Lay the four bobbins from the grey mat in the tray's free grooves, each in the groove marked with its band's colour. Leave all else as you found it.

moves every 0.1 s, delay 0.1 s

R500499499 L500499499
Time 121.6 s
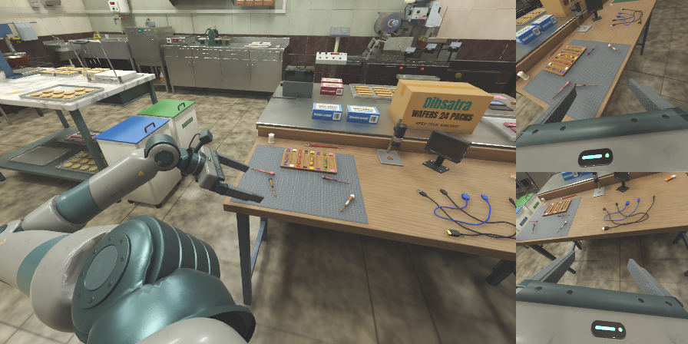C535 R638595292494562578592534479128e635595165 L497602379576557530532507406128e380594315

R500497499 L500497499
R500492499e500493500 L500492499e500493501
R499484499e500485500 L499484499e500485500
R499476499e500477500 L499475499e500477501
R499470498e501473501 L499469498e500473503
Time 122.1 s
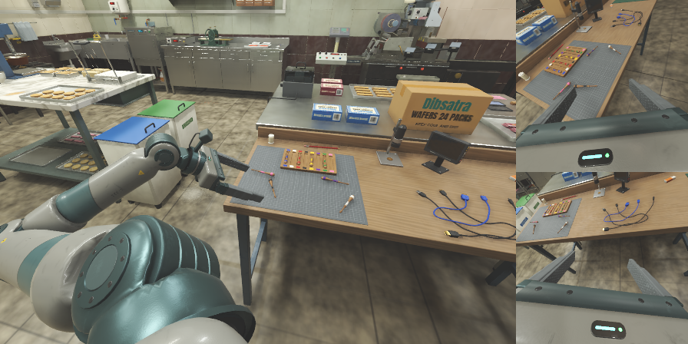C536 R638595292494562578592534479128e635593165 L497601379576557530532507406128e380593315

R500469498e501473501 L500469499e500473504
R500471499e501474501 L500471499e501474503
R500474499e500476501 L500474499e501475501
R499474499e500475501 L500473499e500475501
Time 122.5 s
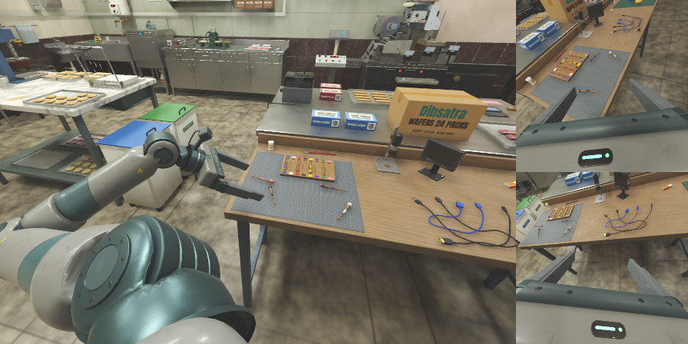C535 R638594292494562578592534479128e636593165 L497600379576557530532507406128e380593316

R499474498e500475500 L499474498e500475500
R499475499e500476500 L499475498e500475500
R500475499e500476500 L499475498e500476500
R500476499e499477500 L500476499e500476501
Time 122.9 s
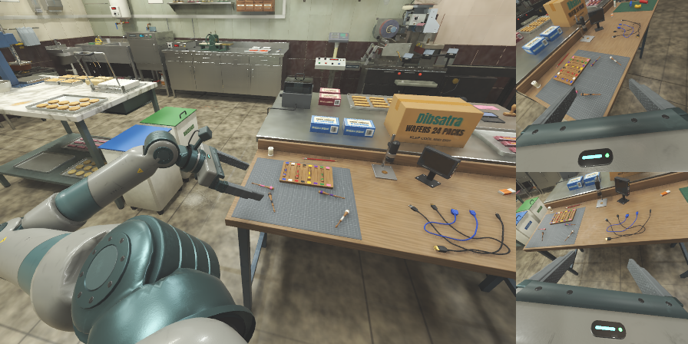C535 R638594292494562578592534479128e636593165 L497600379576557530532507406128e380593316

R500475499e500476500 L500475499e501476501
R499478498e499477499 L500477499e500476500
R499483499e498481498 L500482499e500479498
R499491498 L499490499
